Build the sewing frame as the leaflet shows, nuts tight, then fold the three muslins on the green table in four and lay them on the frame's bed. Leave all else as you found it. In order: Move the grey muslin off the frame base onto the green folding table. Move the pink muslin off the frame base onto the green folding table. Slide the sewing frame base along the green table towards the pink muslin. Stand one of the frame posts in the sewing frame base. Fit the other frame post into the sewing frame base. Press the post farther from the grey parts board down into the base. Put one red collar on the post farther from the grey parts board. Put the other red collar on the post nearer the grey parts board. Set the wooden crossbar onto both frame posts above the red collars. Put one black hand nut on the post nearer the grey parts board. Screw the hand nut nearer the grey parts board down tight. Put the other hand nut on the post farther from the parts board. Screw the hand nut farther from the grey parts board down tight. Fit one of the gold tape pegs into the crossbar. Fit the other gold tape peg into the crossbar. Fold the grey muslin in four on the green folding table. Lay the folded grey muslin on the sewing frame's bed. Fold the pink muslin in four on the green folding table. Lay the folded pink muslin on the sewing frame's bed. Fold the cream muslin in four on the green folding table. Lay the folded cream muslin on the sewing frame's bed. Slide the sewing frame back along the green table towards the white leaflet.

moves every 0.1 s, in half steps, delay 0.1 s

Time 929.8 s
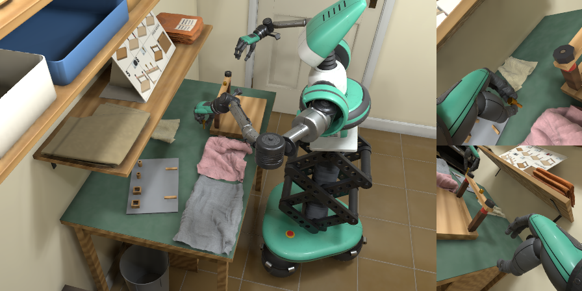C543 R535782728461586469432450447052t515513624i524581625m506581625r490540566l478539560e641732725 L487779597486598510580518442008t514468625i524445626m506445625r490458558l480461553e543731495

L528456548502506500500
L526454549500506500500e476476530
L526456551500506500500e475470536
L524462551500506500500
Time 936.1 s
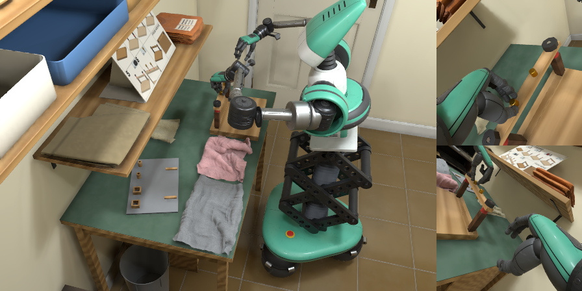C543 R535782728461586469432450447052t515513624i524581625m506581625r490540566l478539560e641733725 L506777648494599510571512430012t514471625i524443627m506443625r490458558l480461553e522725539

Lt500511500i500486499m500486500l500500503
Lt501510499i500485499m500486500
Lt501505500i500491500r499500502
Lt500500499i500496500l500500502
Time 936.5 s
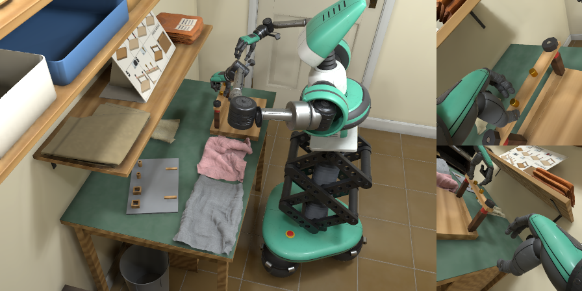C543 R535782728461586469432450447052t515513624i524581625m506581625r490540566l478539560e641733725 L506777648494599510571512430035t515480625i524429626m506430625r490458560l479462556e522725539

Lr500500502
Lt500499500r500500502l500500502
Lr500500502
Lr500500502l500500501
Ll500499501
Lr500501501
Lr500501501
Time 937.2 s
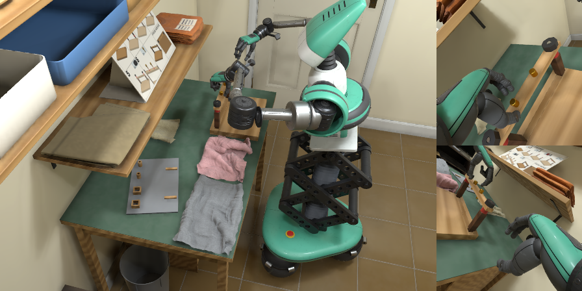C543 R535782728461586469432450447052t515513624i524581625m506581625r490540566l478539560e641733725 L506777648494599510571512430040t515481625i524425626m506426625r490458564l479461559e522725539

hold
R502494498 L500496500r500501501
R503486495502502498500 L500488500
R507476493503504495500 L500478500
R510468488503506495500 L500470500
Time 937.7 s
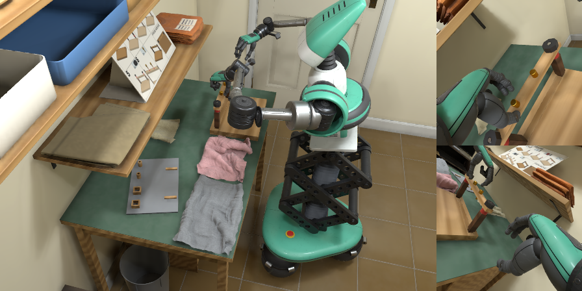C543 R535780728461587470431451447052t515513624i524581625m506581625r490540566l478539560e642732725 L506776648494599510570511430040t515481625i524425626m506426625r490460566l479461559e522725539

R512462484505506495500 L499468496e504480497
R513456478507508493500 L501468492500498500500
R510454472507510491500 L499470480498494500500
R507458465506512489500 L498470464496492501500
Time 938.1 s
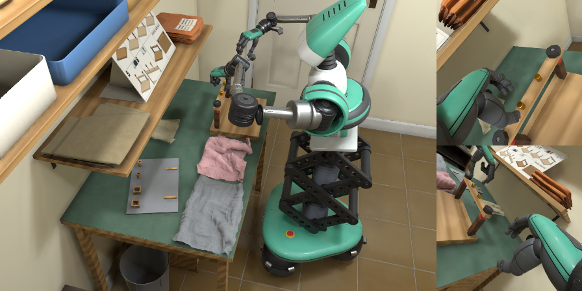C543 R538772724464590476426457449052t515513624i524581625m506581625r490540566l478539560e647729723 L506770647494599510571511431040t515481625i524425626m506426625r490460566l479461559e523722538

R499462458504514489500 L497472446496492501500
R496466450504516489500 L496476436496494499500
R493468444504516489500 L493484432496494499500e516492445
R490472437504516489500 L492490436498492498500e518492445
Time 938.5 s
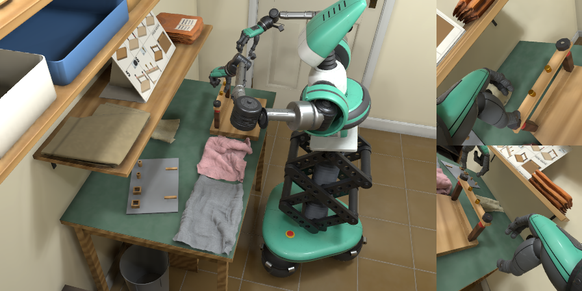C543 R538765716469594483418465456052t515513624i524581625m506581625r490540566l478539560e652724721 L505764636493600507575510434040t515481625i524425626m506426625r490460566l479461559e525719530

R487476431504516489500 L491496441498492498500
R485478430504516489500 L489498445498492498500
R485482430504516489500 L487500445498492498500
R485486428504516489500 L487500443498492498500
